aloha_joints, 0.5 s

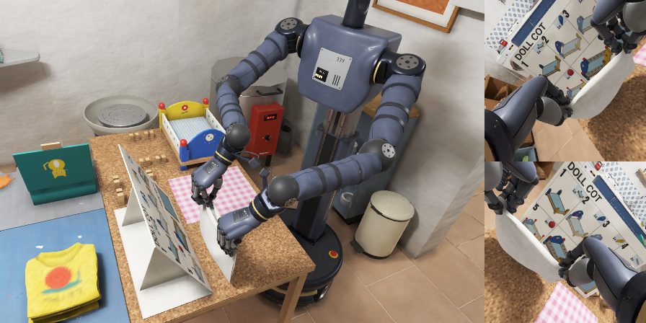R joints 60 8 -70 67 23 -74 65, 667 -14 159, 1 -1 -100, 99 -13 1, 0, tips 14 36 123, 22 47 124, 4 54 124, -12 47 122, -27 49 109. L joints 62 18 -55 46 68 -53 -22, 730 144 162, 1 -1 -100, -79 61 -1, 0, tips 15 -33 124, 22 -46 124, 4 -46 125, -13 -47 122, -28 -49 109. Torso joints 793. Base. Camera 1195 518 859, -64 -51 -58, -68 73 11
[1.089, 0.320, -0.966, 0.805, 1.179, -0.917, -0.384, 0.00, 0.015, -0.033, 0.124, 0.022, -0.046, 0.124, 0.004, -0.046, 0.125, -0.013, -0.047, 0.122, -0.028, -0.049, 0.109, 1.055, 0.135, -1.216, 1.161, 0.410, -1.292, 1.134, 0.00, 0.014, 0.036, 0.123, 0.022, 0.047, 0.124, 0.004, 0.054, 0.124, -0.012, 0.047, 0.122, -0.027, 0.049, 0.109, 0.793, 0.000, 0.000, 0.000]

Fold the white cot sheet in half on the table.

[0.939, 0.477, -1.010, 1.067, 1.138, -0.846, -0.265, 0.00, 0.017, -0.052, 0.117, 0.020, -0.036, 0.120, 0.005, -0.042, 0.123, -0.013, -0.047, 0.122, -0.028, -0.049, 0.109, 0.940, 0.141, -1.274, 1.276, 0.295, -1.322, 1.263, 0.00, 0.017, 0.052, 0.118, 0.020, 0.036, 0.120, 0.004, 0.052, 0.123, -0.012, 0.047, 0.122, -0.027, 0.049, 0.109, 0.794, 0.000, 0.000, 0.000]
